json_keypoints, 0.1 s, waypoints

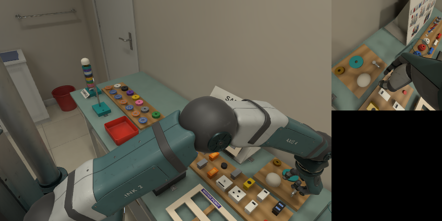R 704 199 121, -18 53 -83, 60 -61 -52, 11, tips 15 28 124, 15 65 126, 6 44 75. Base. Camera 265 -194 718, 3 81 -58, 100 -4 -1
{"arm": {"points": [724.8, 135.5, 220.5, 694.3, 208.5, 128.8, 712.9, 189.5, 112.8], "thumb": [14.9, 28.5, 124.2], "index": [15.4, 65.2, 125.6], "middle": [6.1, 43.7, 74.7]}, "base": [0.0, 0.0, 0.000]}

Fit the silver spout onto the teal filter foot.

{"arm": {"points": [768.0, 137.0, 174.7, 744.6, 215.8, 86.0, 758.6, 194.8, 68.9], "thumb": [15.0, 28.7, 124.3], "index": [15.4, 65.4, 124.8], "middle": [6.0, 43.6, 74.7]}, "base": [0.1, 0.0, 0.000]}
